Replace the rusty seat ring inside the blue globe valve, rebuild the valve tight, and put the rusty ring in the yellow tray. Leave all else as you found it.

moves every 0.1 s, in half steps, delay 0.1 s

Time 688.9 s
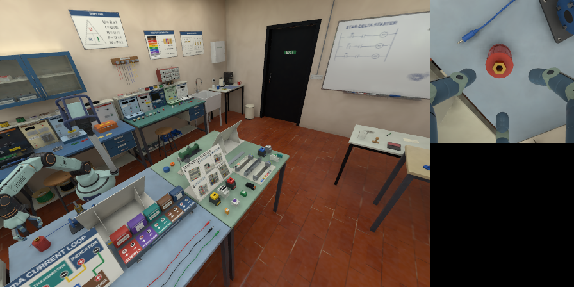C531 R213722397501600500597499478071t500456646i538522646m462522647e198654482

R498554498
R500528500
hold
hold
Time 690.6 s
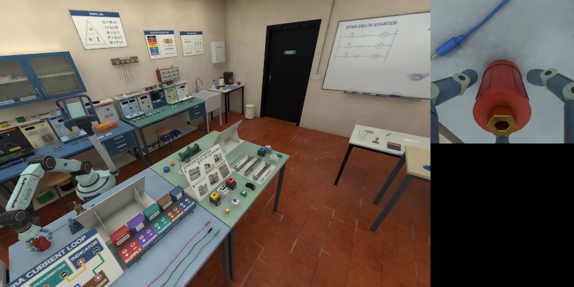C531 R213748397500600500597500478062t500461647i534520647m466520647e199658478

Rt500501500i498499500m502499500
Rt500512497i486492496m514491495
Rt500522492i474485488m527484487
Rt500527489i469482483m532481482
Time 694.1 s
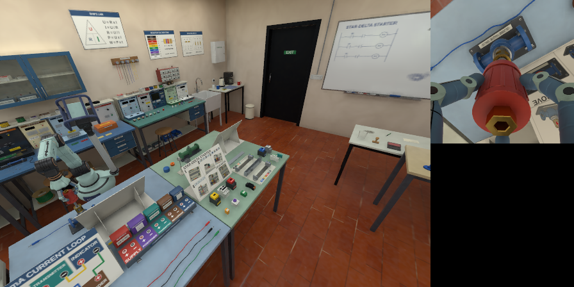C531 R251696442500600500597500477048t500468646i527516646m472517646e201635513

R498510500
R498522502
R500540502
R500552500
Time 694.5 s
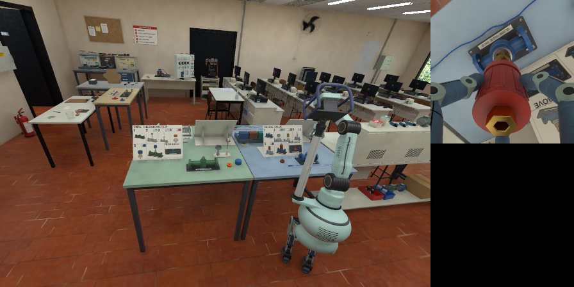C529 R736679621500600500438500579048t500468646i527516646m472517646e730614535

R500550500
R500542500
R500536500
R500534500
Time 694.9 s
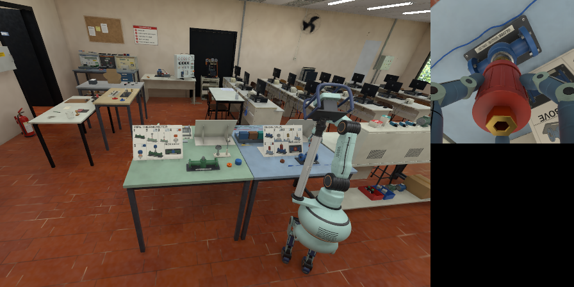C529 R736690621500600500438500579048t500468646i527516646m472517646e730614536

R499534498
R499536498
R500540500
R502540499
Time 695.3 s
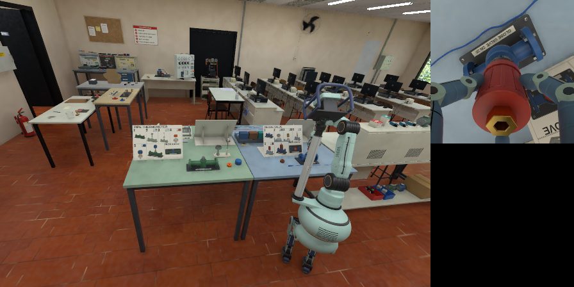C529 R736698621500600500438500579048t500468646i527516646m472517646e730615537

R500530500
R499520498
R500514500
R500512500
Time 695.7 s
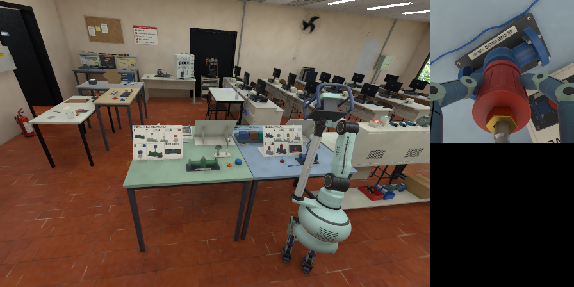C529 R736704621500600500438500579048t500468646i527516646m472517646e730616538

hold
hold
hold
R500502500500546500500
R500502500500590500500
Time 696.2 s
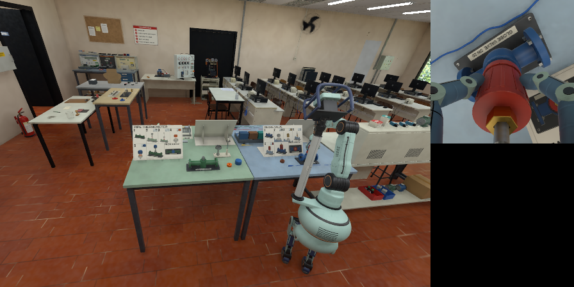C529 R736705621500600500438500579048t500468646i527516646m472517646e730616539

R500502500500606500500
R502502499500608500500
R502502499500608500500
R500502500500608500500
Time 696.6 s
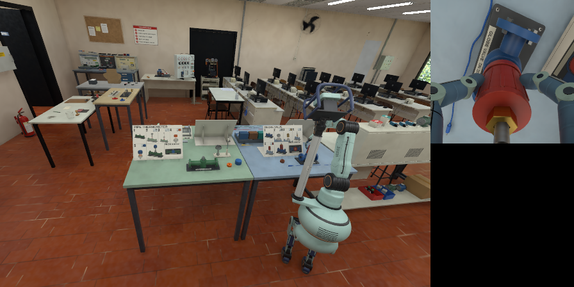C529 R736705621500600500507500600048t500468646i527516646m472517646e730616539

R500502500500608500500m523484489
R502502499500608500500
R500502497500606500500
R499502498500606500500
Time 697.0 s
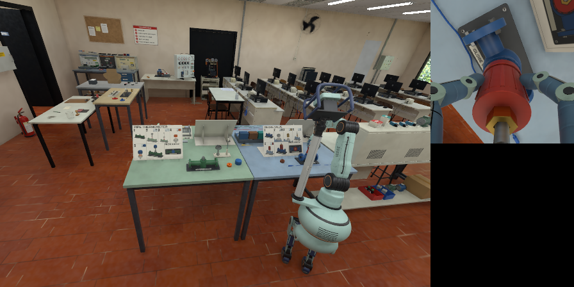C529 R736705621500600500578500563048t500468646i527516646m472517646e730616539

R499502498500608500500
R499502498500608500500
R499502498500608500500
R499502498498608501500
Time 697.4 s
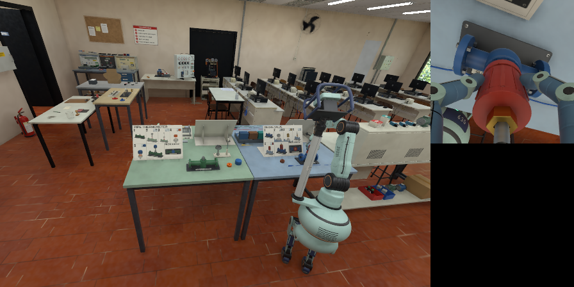C529 R736705621500600501597501477048t500468646i527516646m472517646e730616538

R499502498498608501500
R499502498499608498500
R499502498499608498500
R499502498500600500500
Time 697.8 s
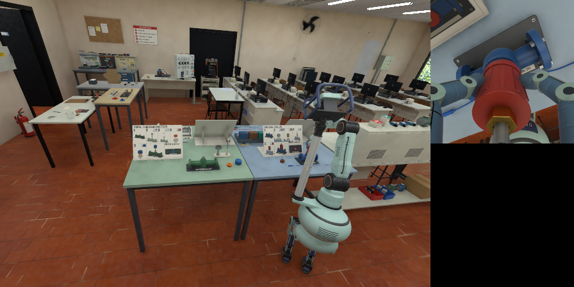C529 R736705621500600501559501419048t500468646i527516646m472517646e730616538

R499502498500564500500
hold
hold
hold
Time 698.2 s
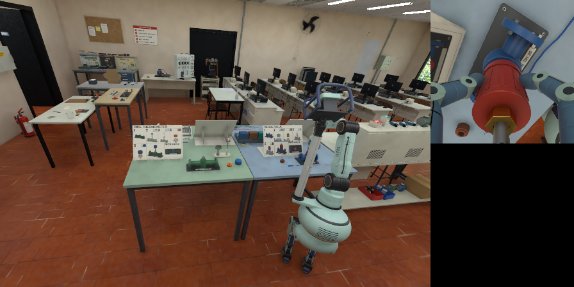C529 R736705621500600501514501401048t500468646i527516646m472516646e730616538

Rt500510497i487493496m512491496
Rt500501500i499500500m501500500
Rt500498500i502501500m498501500
Rt500496500i503502500m497502500
Rt500496500i503502500m497502500
hold
Ri502502500m498501500
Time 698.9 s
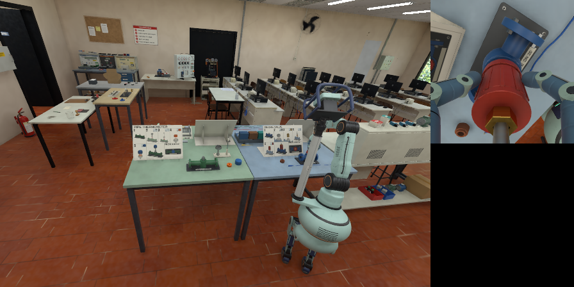C529 R736706621500600501515501401058t500462646i531518646m468519646e730616538

Ri502501500m498501500
R501500502500476500500t500499500i502501500
R501500502500432500500
R500500500500400500500
R500500500500388500500
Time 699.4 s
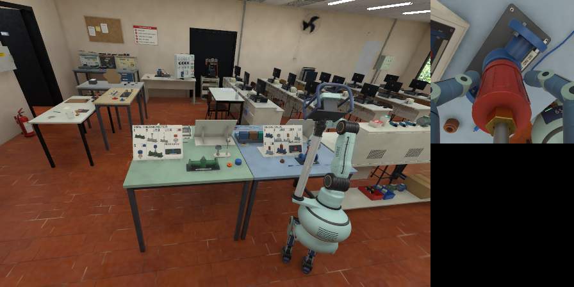C529 R736706621500600501537500407061t500461646i533519646m467520646e730616539

R500500500500388500500
R500500500500390500500
R500500500500388500500
R500500500500388500500
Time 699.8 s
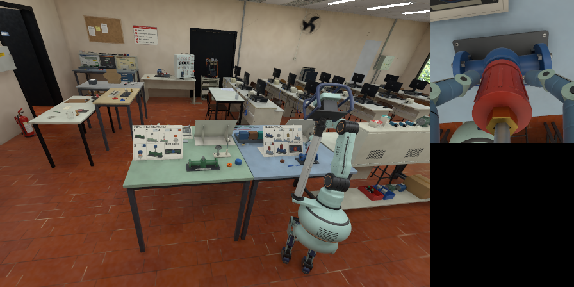C529 R736706621500600500594500465061t500461646i534519646m467520646e730616539

R500500500498390501500
R500500500498390501500
R500500500501390502500
R500498500501390502500
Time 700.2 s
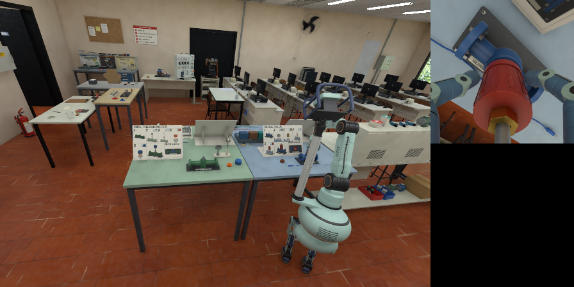C529 R736706621500600500588500547061t500461646i534519646m467520646e730616539

R500498500500388500500
R501500502500390500500
R500500500500390500500
R500500500500388500500
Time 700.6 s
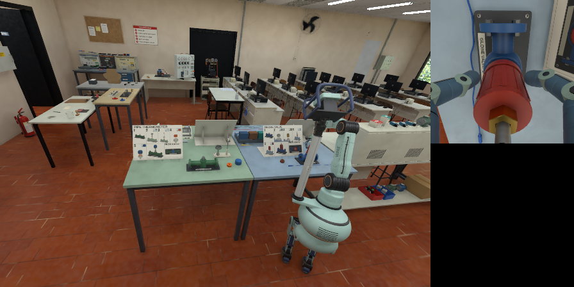C529 R736705621500600500525500597061t500461646i534519646m467520646e730616539

R500500500500390500500
R500500500500390500500
R500500500500390500500
R500500500500390500500
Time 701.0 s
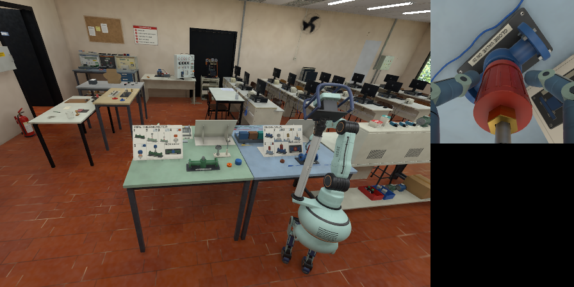C529 R736705621500600500444500583061t500461646i534519646m467520646e730616539

R500500500500390500500
R500500500500388500500
R500500500500388500500
R500500500500388500500
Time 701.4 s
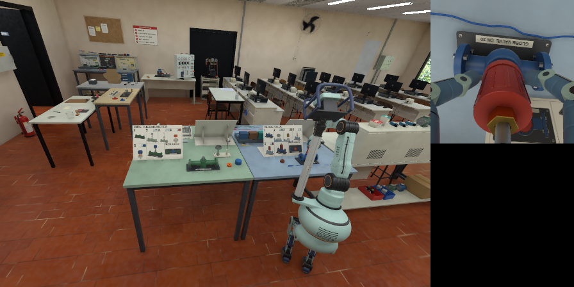C529 R736705621500600500400500504061t500461646i534519646m467520646e730616539

R500500500501390502500
R500498500501390502500
R500498500500390500500
R500500500500388500500
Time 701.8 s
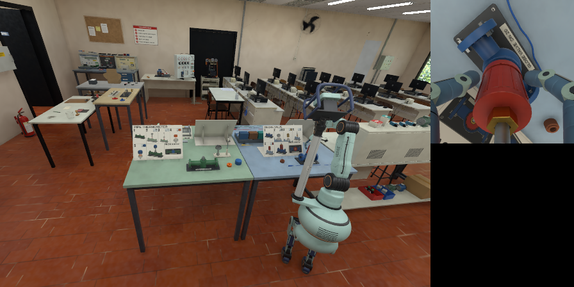C529 R736705621500600500423500436061t500461646i534519646m467520646e730616539

R500502500500414500500
R500500500500458500500
hold
hold
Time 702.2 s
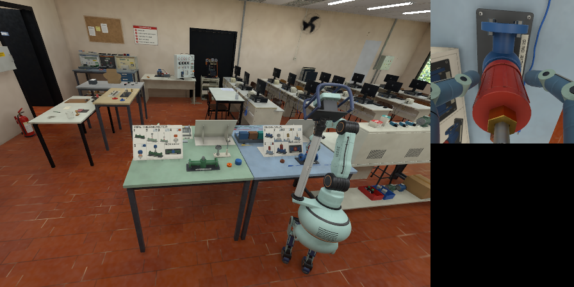C529 R736705621500600500473500404061t500461646i534519646m467520646e730616539

Rt500505500i496498500m504497500
hold
Rt500505500m504497500
Rt500505500i496498500m504498500
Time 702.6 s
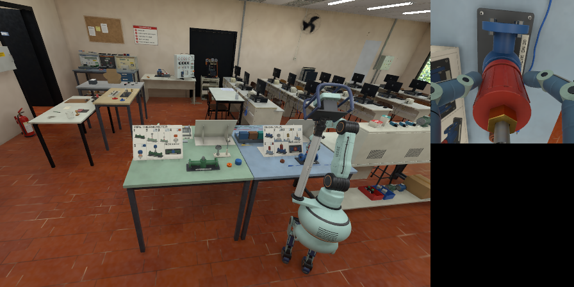C529 R736705621500600500473500404055t500465646i531518646m469518646e730616539

Rt500499500m500501500
Rt500499500i499500500m499500500
Rt500510497i489493497m513492496
Rt500521493i477487490m525485489
Rt500528488i468482482m533481482
Rt500525490i471483484m531482484
R500500500500526500500t500523491i473485486m528483486
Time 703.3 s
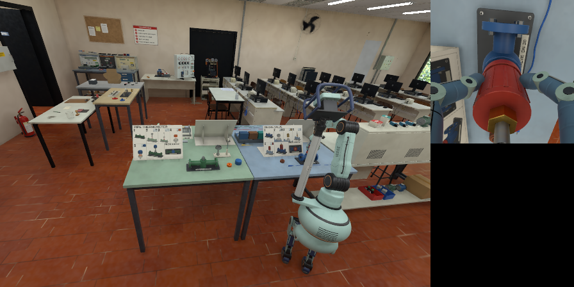C529 R736705621500600500473500404048t500468646i527516646m472517646e730616539

R500500500500570500500t500521492i475485488m527484487
R500500500500600500500i475486488m526484487
R500500500500610500500t500520493i476487489m525484488
R500500500500610500500
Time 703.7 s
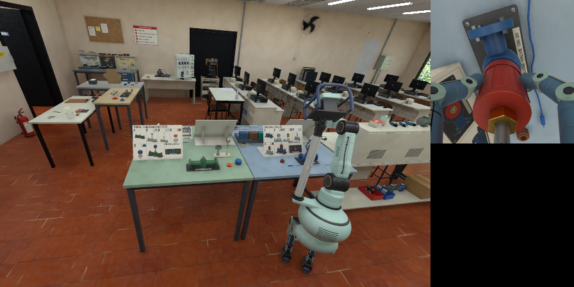C529 R736705621500600500434500425048t500468646i528515646m472517646e730616539

R500500500499612498500m524485489
R500500500499612498500t500519493
R500500500500610500500
R500500500500610500500i477488490m523485489
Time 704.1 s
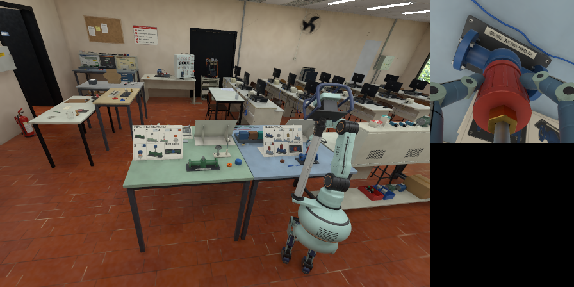C529 R736705621500600500400500509048t500468646i527516646m472517646e730616539

R501500502500612500500
R501500502500612500500
R500500500500612500500
R500500500500612500500
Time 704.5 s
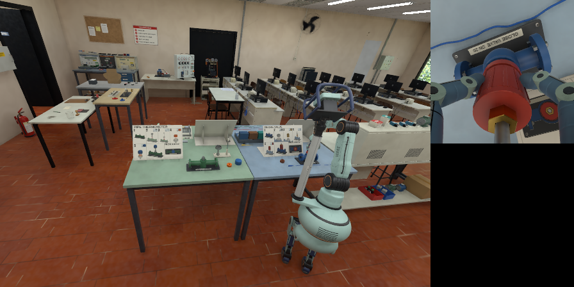C529 R736705621500600500432500573048t500468646i528516646m472517646e730616539

R500500500500612500500
R502500499498612501500
R503500500498610501500
R502500499500610500500
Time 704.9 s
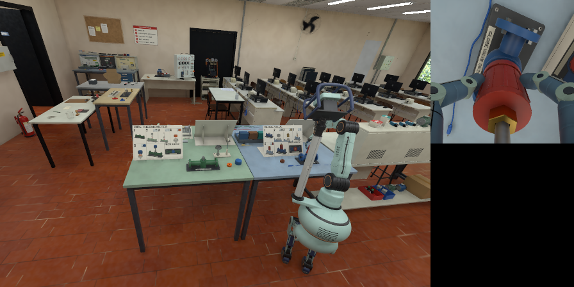C529 R736705621500600500509500600048t500468646i528516646m472517646e730616539

R502500499499612498500
R500500500499610498500
R500500500500610500500
R502500499500612500500
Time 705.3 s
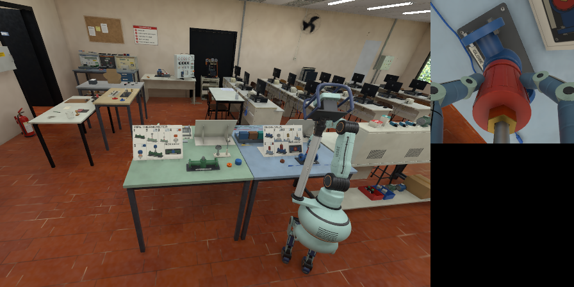C529 R736705621500600500580500560048t500468646i528516646m472517646e730616539

R502500499500612500500i476489489
R500500500500612500500
R502500499500612500500
R502500499500612500500
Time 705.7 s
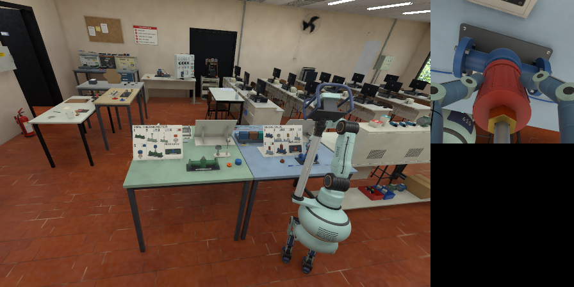C529 R736706621500600500598500481048t500468646i527516646m472517646e730616539

R500500500500612500500
R500500500500612500500
R500500500500610500500
R500500500500586500500
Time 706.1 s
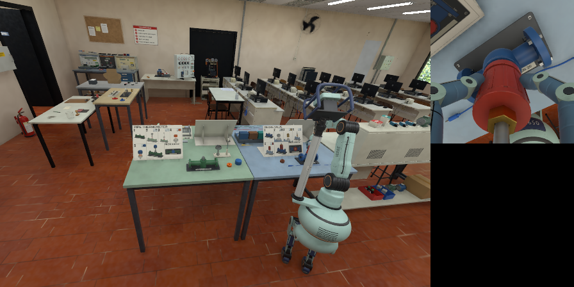C529 R736706621500600501551501414048t500468646i527516646m472517646e730616539

R500500500500542500500
hold
hold
Rt500515495i482491493m518488493
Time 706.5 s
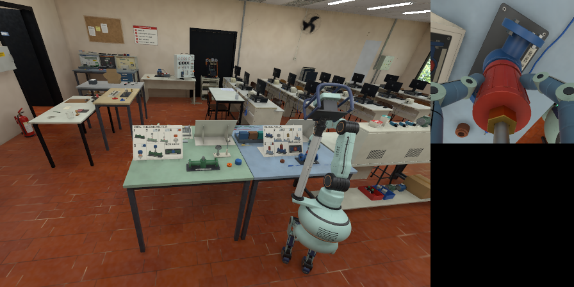C529 R736706621500600501515501401048t500468646i527516646m472517646e730616539

Rt500505498i494497498m507496498
Rt500499500i501500500m499500500
Rt500497500i503501500m498501500
Rt500495500i504502500m496502500
hold
Rm498501500
Ri502501500
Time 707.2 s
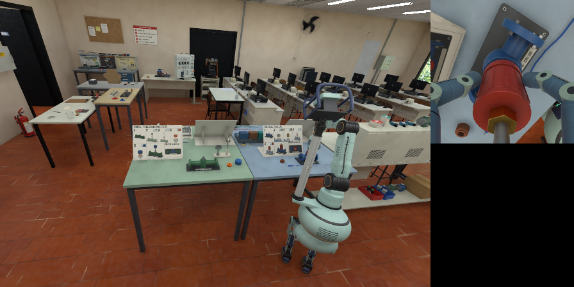C529 R736706621500600501515501401058t500463646i531518646m467519646e730616539

R500500500500492500500t500499500
R500500500500454500500
R500500500500412500500
R500500500500394500500
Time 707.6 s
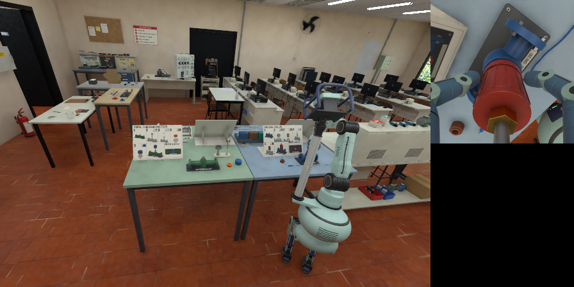C529 R736706621500600501529501404061t500461646i533519646m467519646e730616539

R500500500500390500500
R500500500500390500500
R500500500500388500500
R500500500500388500500
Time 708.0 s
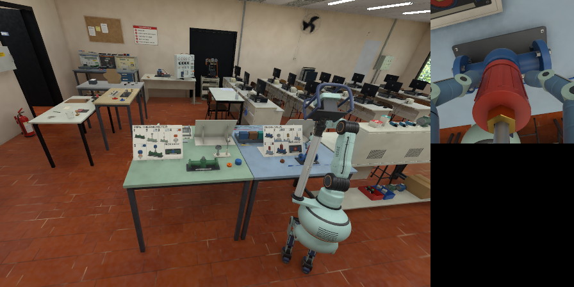C529 R736706621500600501590500456061t500461646i533519646m467519646e730616539

R500500500500388500500
R500500500500390500500
R500500500500390500500
R500500500498390501500
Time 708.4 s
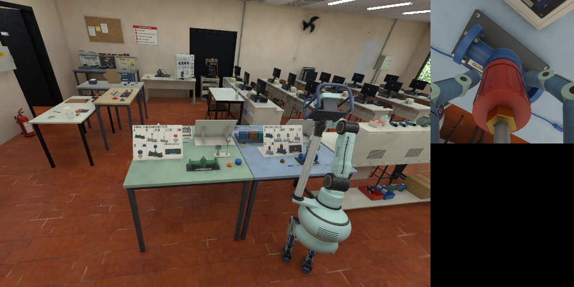C529 R736706621500600500593500537061t500461646i533519646m467519646e730616539

R500500500498388501500
R500500500500390500500
R500500500500390500500
R500500500500390500500
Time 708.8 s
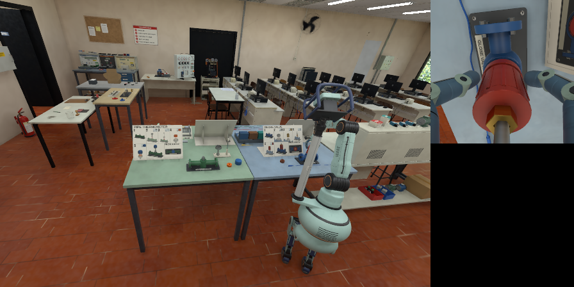C529 R736706621500600500535500594061t500461646i533519646m467519646e730616539

R500500500501390502500
R500500500501388502500
R500500500500388500500
R500500500500390500500
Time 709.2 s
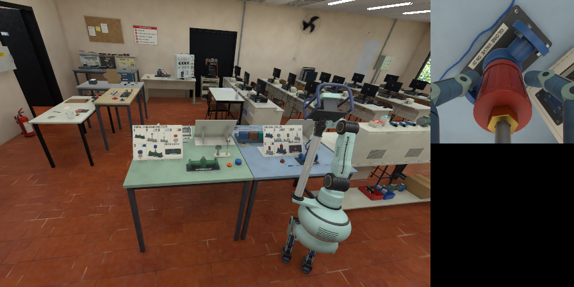C529 R736706621500600500454500589061t500461646i533519646m467519646e730616539

R500500500500390500500
R500500500500388500500
R500500500500388500500
R500500500500388500500
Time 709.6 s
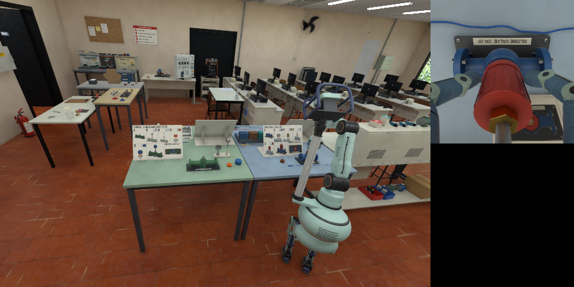C529 R736706621500600500403500525061t500461646i533519646m467519646e730616539

R500500500500390500500
R500500500500390500500
R500500500501388502500
R500500500501388502500
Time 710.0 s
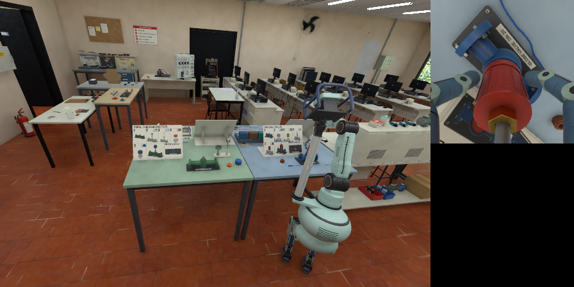C529 R736706621500600499416500445061t500461646i533519646m467519646e730616539

R500500500502398499500
R500500500502436499500
R500500500500476500500
hold
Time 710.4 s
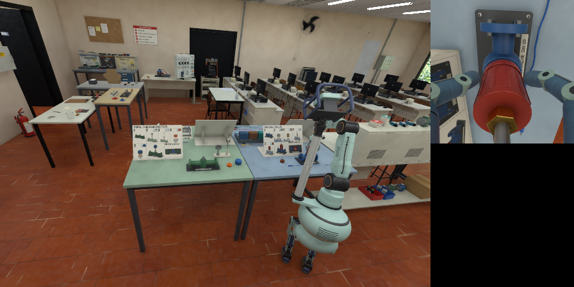C529 R736706621500600500472501404061t500461646i533519646m467519646e730616539

R500500500t500504500i497498500m504498500
hold
Rt500504500i497498500m504498500
Rt500504500i497498500m504498500
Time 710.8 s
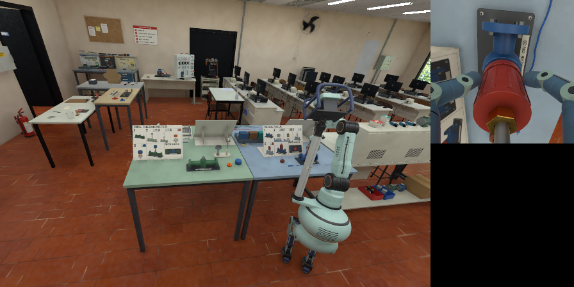C529 R736706621500600500473500404056t500464646i531518646m469518646e730616539

Rt500504500i497498500m499500500
Rt500499500i497498500m499500500
Rt500505499i494497499m508495498
Rt500516495i482489493m521488492
Rt500525490i471483485m531482484
Rt500525489i470483484m531482483
R500500500500508500500t500522491i473484486m529484486
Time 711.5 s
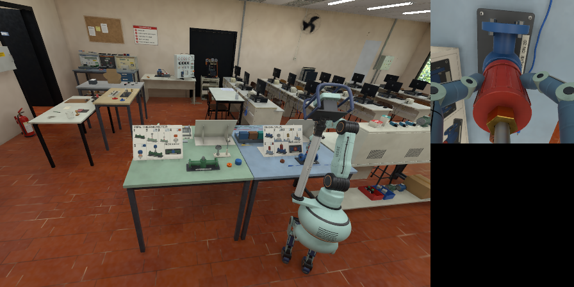C529 R736706621500600500473500404048t500469646i527516646m471516646e730616539

R500498500500546500500t500521492i474485487m528485487
R500498500500588500500t500520493i475486488m526485488
R500500500500606500500t500519493
R500500500500610500500i476487489m525485489
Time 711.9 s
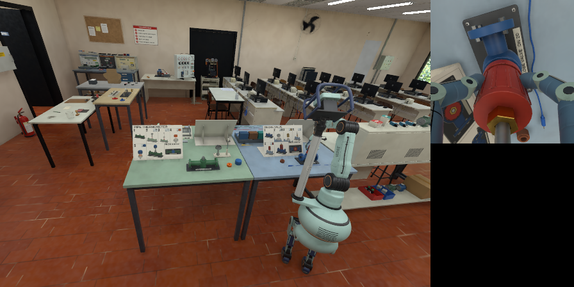C529 R736706621500600500434500425048t500469646i528515646m472517646e730616539

R500500500500612500500m524485489
R500500500500612500500t500518493
R500500500500612500500
R500500500500612500500
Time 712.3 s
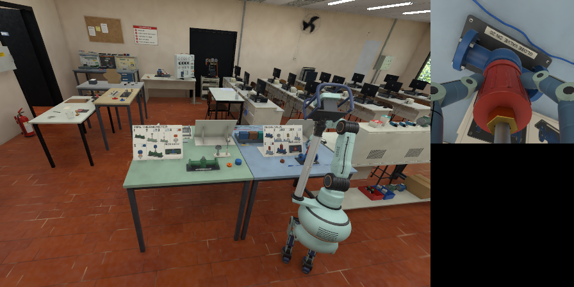C529 R736706621500600500400500498048t500468646i528515646m472517646e730616539

R500500500500612500500
R500500500500610500500
R500500500500610500500
R500500500498612501500
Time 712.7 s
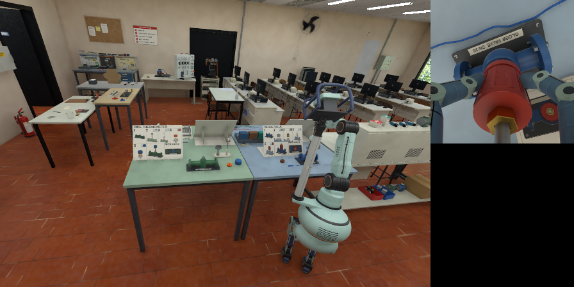C529 R736706621500600500432500573048t500468646i528515646m472516646e730616539

R500500500498612501500
R501500502499610498500
R500500500499610498500
R500500500500612500500
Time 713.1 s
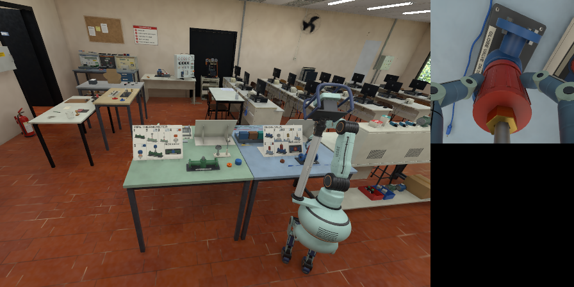C529 R736706621500600499509501600048t500468646i528515646m472516646e730616539

R502500499500612500500
R502500499500610500500
R500500500500610500500
R500498500500610500500i475488489m523485489
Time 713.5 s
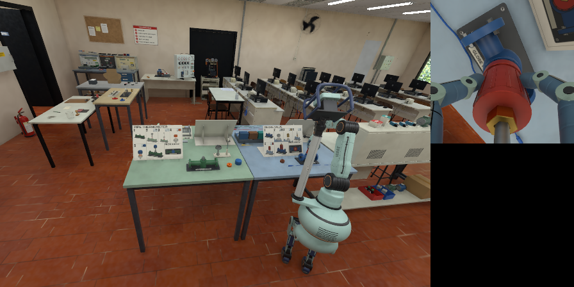C529 R736706621500600500586500551048t500468646i528515646m472516646e730616539

R502500499500612500500
R502500499500612500500
R500500500500612500500
R500500500500612500500
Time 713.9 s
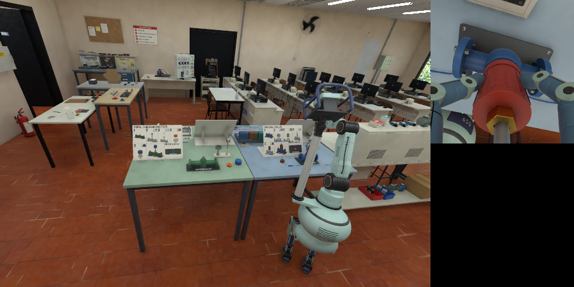C529 R736706621500600501598500481048t500468646i528515646m472516646e730616539

R500500500500610500500
R500500500498612501500
R500500500498610501500
R500500500500604500500
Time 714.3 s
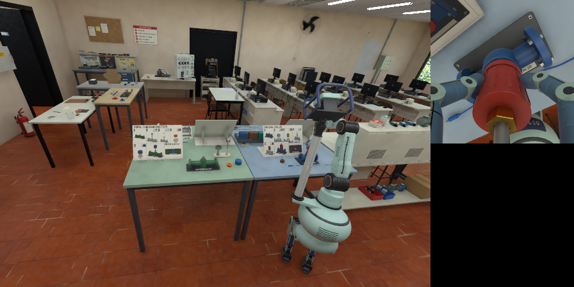C529 R736706621500600500551501414048t500468646i528515646m472516646e730616539

R500498500499566498500
hold
R500500500500504500500
hold
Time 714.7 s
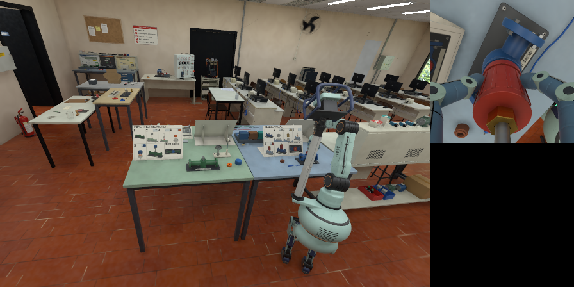C529 R736706621500600500515500401048t500468646i528516646m471516646e730616539

hold
Rt500515495i481490492m518489493
Rt500505499i493497498m506496498
Rt500499500i501500500m499500500
Rt500497500i503501500m498501500
Rt500495500i504502500m496502500
hold
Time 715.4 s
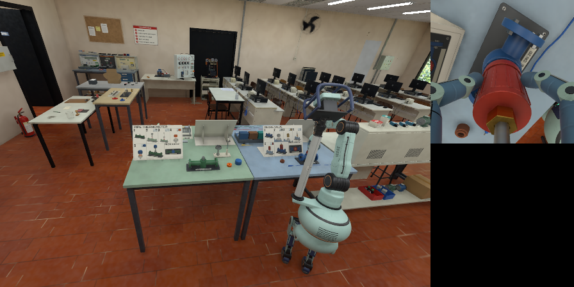C529 R736706621500600500514500401054t500465646i530517646m469517646e730616539

Rt500498500i502502500
Rt500499500i502501500m499501500
R500500500500492500500t500499500i501501500
R500500500500452500500
